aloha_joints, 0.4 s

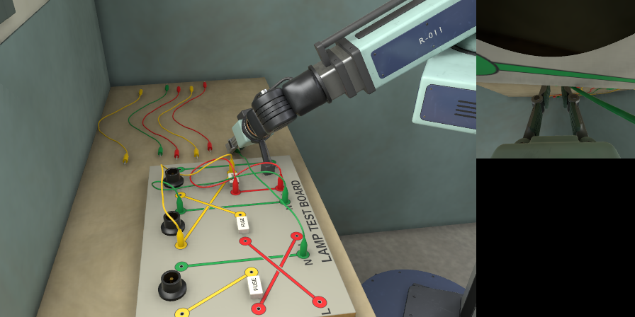R joints -35 62 13 15 -53 -57 -81, 532 154 -9, 58 -41 -71, 58 82 0, 21. Torso joints 706. Base. Camera 119 967 528, 38 -76 -53, -90 -44 -2
[-0.615, 1.075, 0.013, 0.015, -0.917, -0.997, -1.419, 0.21, 0.706, 0.000, 0.000, 0.000]

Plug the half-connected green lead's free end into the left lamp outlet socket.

[-0.613, 1.066, 0.014, 0.016, -0.924, -0.988, -1.413, 0.00, 0.706, 0.000, 0.000, 0.000]
